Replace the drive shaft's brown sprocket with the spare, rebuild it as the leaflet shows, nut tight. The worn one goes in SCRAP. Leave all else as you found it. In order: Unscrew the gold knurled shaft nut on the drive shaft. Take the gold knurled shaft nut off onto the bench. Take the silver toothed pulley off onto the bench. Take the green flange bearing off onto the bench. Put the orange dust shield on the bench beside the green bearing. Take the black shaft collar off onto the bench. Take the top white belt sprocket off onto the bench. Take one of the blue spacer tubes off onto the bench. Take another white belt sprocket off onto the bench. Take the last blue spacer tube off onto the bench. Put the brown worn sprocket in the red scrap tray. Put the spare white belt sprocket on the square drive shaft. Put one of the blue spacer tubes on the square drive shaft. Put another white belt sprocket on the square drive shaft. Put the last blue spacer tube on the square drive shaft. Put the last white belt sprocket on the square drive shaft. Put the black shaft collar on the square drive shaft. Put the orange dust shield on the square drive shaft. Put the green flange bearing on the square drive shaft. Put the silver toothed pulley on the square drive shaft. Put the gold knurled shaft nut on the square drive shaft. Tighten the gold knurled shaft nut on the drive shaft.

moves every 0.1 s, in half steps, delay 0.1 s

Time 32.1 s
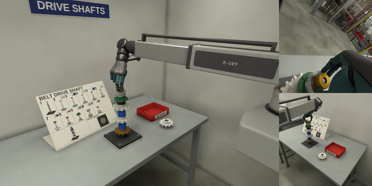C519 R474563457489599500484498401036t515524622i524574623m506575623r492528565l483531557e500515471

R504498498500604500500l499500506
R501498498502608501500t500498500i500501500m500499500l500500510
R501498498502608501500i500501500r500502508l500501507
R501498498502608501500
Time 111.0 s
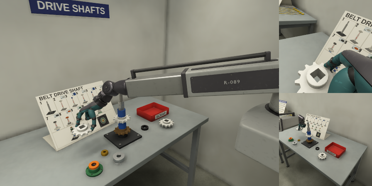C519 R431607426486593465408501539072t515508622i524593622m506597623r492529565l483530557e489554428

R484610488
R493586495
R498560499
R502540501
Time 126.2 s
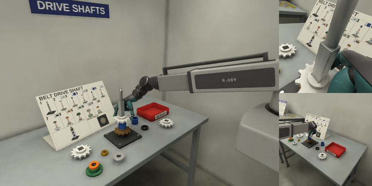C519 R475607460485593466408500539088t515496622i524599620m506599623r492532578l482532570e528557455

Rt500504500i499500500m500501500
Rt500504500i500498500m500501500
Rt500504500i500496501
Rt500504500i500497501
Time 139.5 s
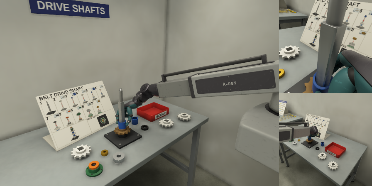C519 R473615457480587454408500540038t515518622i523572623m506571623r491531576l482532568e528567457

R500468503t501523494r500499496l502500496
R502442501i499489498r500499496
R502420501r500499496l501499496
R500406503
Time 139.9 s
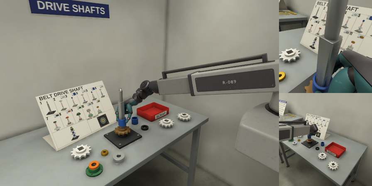C519 R473609457480587454408500540038t515518622i524571623m507571623r492530572l483531563e528561457

R500404503i499490498r500499496l500500497
R502402501r500499496l500500497
R502402501
R500402503r500500496l500501498
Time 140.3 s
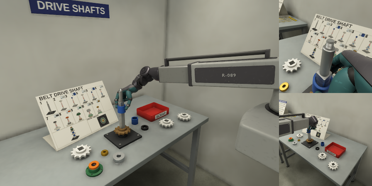C519 R473588457481587454408500540038t515518622i524571623m507571623r492528568l483530559e529544457

R500402503
R500402503
R502402501r500501497l501500500
R505410503
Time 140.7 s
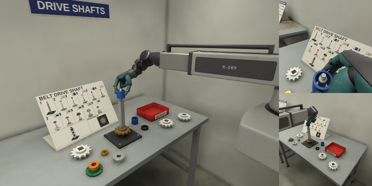C519 R473567457481587454408500540038t515518622i524571623m507571623r492528565l483531557e529526456

R512424504
R533464502
R558508502
R575552504
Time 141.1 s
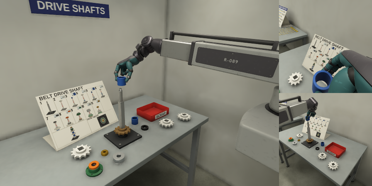C519 R476552457481587454408500540038t515518622i524571623m507571623r492529564l483531556e532513456

R583582505
R584596503
R579602502
R574606503
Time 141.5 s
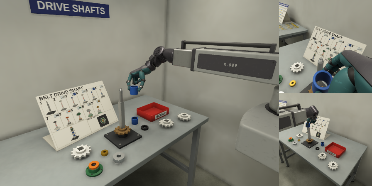C519 R493568458480586454408500540038t515518622i524571623m507571623r492529564l483531556e547526455

R568608504
R567610503
R562614502
R557616503
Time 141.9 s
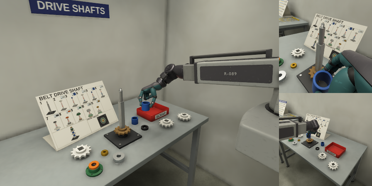C519 R508591458480586454408500540038t515518622i524571623m507571623r492529564l483531556e560546454

R548616502501498498500
R538612502
R528602502
R515576503t503524494m499486495
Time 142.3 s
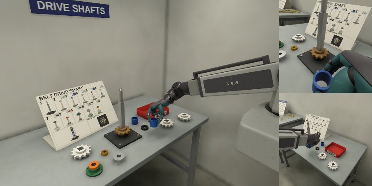C519 R518616458480586454408500539038t515518622i524571623m507571623r492529564l483531556e569566454

R506554502
R502538501
R500528500
R499516502500500500500
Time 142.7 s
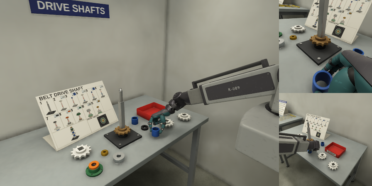C519 R520629458480587454408500539038t516518622i524571623m506570623r492529564l483531556e570577455

hold
hold
hold
Rt500518496i499493499m500490497r500500499
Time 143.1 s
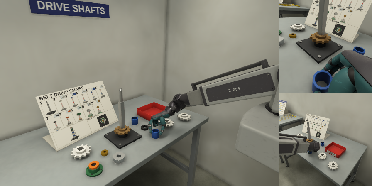C519 R520632458480587454408500539038t516518622i524571623m506570623r492529564l483531556e570579455

Rt500506499i500498500m500497499
Rt500499500i500501500m500501500r499500500l499500500
Rr499500500l500500499
Ri500501500m500501500r500500499l501500500
Rt500499500i500501500r501500500l501500500
Rt500497500i500503500m500503500
Rt500494500i500507500m500509500r500500503l500500502
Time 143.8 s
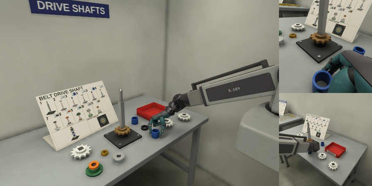C519 R520631458480587454408500539043t516515622i524573623m506573623r493529564l483531556e570579455

Rt499493500i500510500m500512500l500500509
Rt499496500i500509500r499501509l500499509
Rt499499500l499501509
Rr499501504l500501504
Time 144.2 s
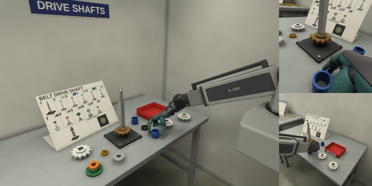C519 R520631458480587454408500539060t515509622i524583623m506584623r492529571l483530563e570579455

Rr499501503l500501502
Rr500501503l500501502
Rr500501503
Rr500501503l500501502
Rl500501504
R502496501t500499500i500502500m500501500
R502480501t500496500i500505500m500505500
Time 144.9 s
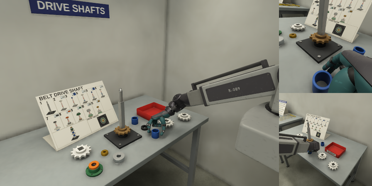C519 R520631458480587454408500539060t515510622i524585623m506585623r491531578l482532569e570579455

R500460503t500492500i500508500m500508500l500500501
R494446508t500490500i500509499m500510500r500500499
R484442516501500498500t500489500i500510498m500511500
R458450532504500498500t500489499i500510497m500511499
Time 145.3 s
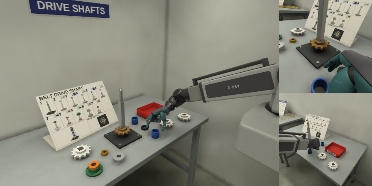C519 R519622459481587454408500539078t515501622i524594622m506594623r491532579l482532570e569572455

R429460548506500499500t500491500i500508498m500509500
R406470549507500497500m500506500
R391474536508500496500t500497500
R383480513510502497500
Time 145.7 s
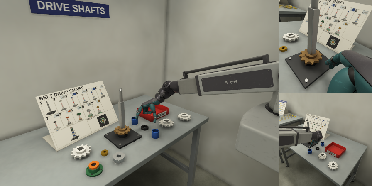C519 R504614468483589458408501539093t515491622i524603619m506605623r491532578l482532570e557564462

R382486487511502498500i500501500
R394494466508500499500
R414506459507500500500
R446528469
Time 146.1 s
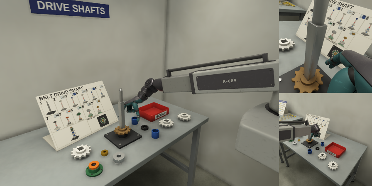C519 R480612464486592464408501539093t515490622i524603619m506605623r491532578l482532570e534561460

R474546481502502501500
R493550493
R501544498500500500500
R502536501
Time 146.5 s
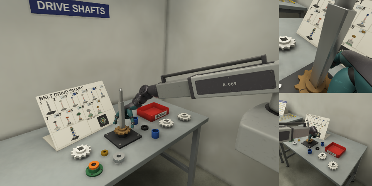C519 R474621461485593465408500540093t515490622i524603619m506605623r491532578l482532570e527567456

R502528501
R502516501
hold
hold
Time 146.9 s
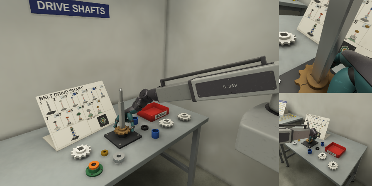C519 R474626460485593465408500539093t515490622i524603619m506605623r491532578l482532570e527573456

hold
Rt500504500i500497501m500496500
Rt500505500i500496501m500495500
Rt500505500i500496501
Rt500505500m500496500
Rt500505500m500496500
Rt500505500i500499501m500496500
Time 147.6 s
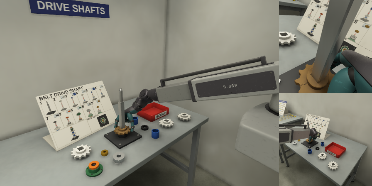C519 R474626460485593465408500539089t515496622i524599620m506600623r491532578l482532570e527573456

Rt500505500i500496502m500496500
Rt500505500i500501500m500495500
Rt500504500i500498501
Rt500504500i500496501m500501500
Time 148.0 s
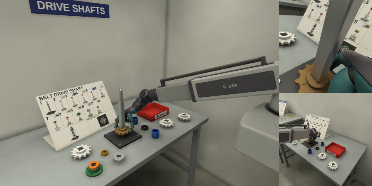C519 R474626461485593465408500539079t515502622i524598621m506596623r491532578l482532570e527573456

hold
Rt500498500i500495501
Ri500495501
hold
Ri500495501
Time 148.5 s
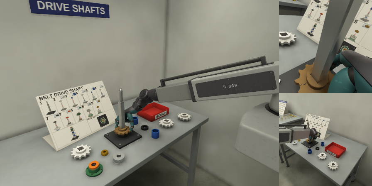C519 R474626460485593465408500539078t515502622i524592622m506597623r491532578l482532570e527573456

Rt501505500i500495501m500497500
Rt501515500i499491501m500493500r500499496l501499497
Rt501523499i499487501m500488500l502499496
Rt501523498i499486501m500489500r500499496
Rt501523498i499485501m500488500r500499496l502499496
R502492501r500499496l501499496
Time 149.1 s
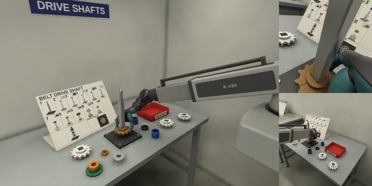C519 R474626461485593465408500540072t515505622i524589623m506595623r492531575l483531566e527573456

R502480501r500499496l501499496
R502460501r500499496l501499496
R502434501r500499496l501500497
R502414501
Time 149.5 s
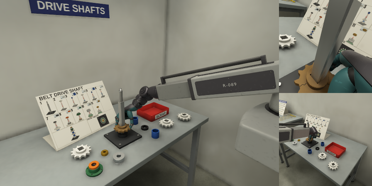C519 R474620461486593465408500540072t514505622i524589623m506595623r492529571l484530561e527569455

R502406501t502522498r500499496l500500498
R500402503
R500402503r500500496l500501498
R502402501
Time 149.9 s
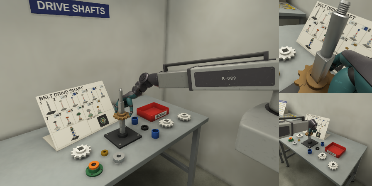C519 R474600461486593466408500540072t514505622i524589623m506594623r492528567l483530558e528553455

R502402501
R500402503r500500497
R500402503
R500404503
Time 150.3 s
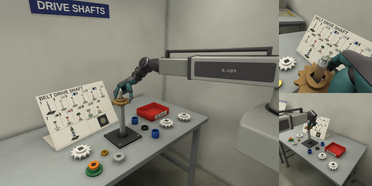C519 R474579461486593466408500539072t514505622i524589623m506594623r492529565l483531557e528535455

R500404503
R502408504
R506414509500502500500
R520436527500506500500
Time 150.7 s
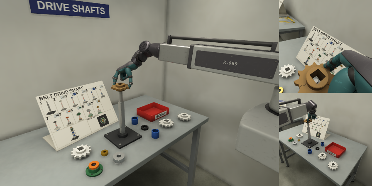C519 R475557461485593466408500540072t514505622i524589623m506594623r492529565l483531557e528514455

R539468552499508502500
R554502575499512502500
R563528591500516500500
R568544595500518500500
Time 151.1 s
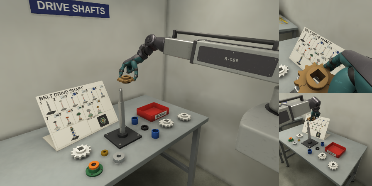C519 R483555473482593467411500546072t514505622i524589623m506594623r492529565l483531557e535512461

R569554596500518500500
R567562592500516500500
R566568591501516498500
R563570587501516498500
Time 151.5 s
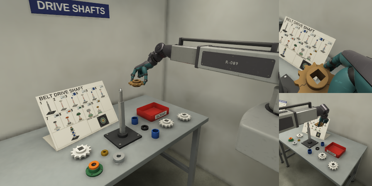C519 R499569495478593469419500558072t514505622i524589623m506594623r492529565l483531557e550524477

R562574586500516500500
R560578582500514500500
R558582578501514498500
R554586575501514498500
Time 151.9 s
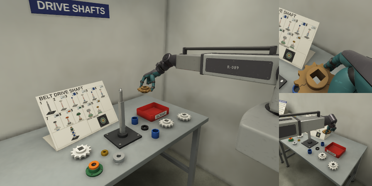C519 R510583511475592471425500566072t514505622i524589623m506594623r492529565l483531557e558535487

R552592571501514498500
R545596561501512498500
R536598550503510500500
R526586536503508500500t503523498
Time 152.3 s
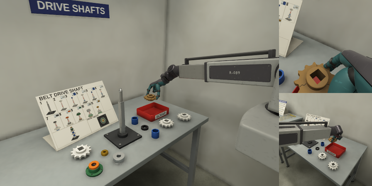C519 R520603525473593474431500572072t514505622i524589623m506594623r492529565l483531557e566551498

R515566520
R507542507
hold
R500502500
